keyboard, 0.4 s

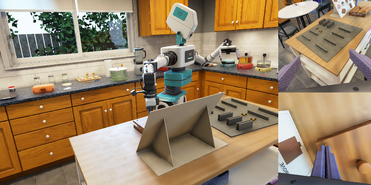R 39 457 926, 0 100 0, -1 0 100, 2. L 797 222 1716, -26 50 -82, -95 3 32, 128. Base. Camera 535, -2 28 96, 100 6 0

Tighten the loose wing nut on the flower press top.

R> w1 e51 x2
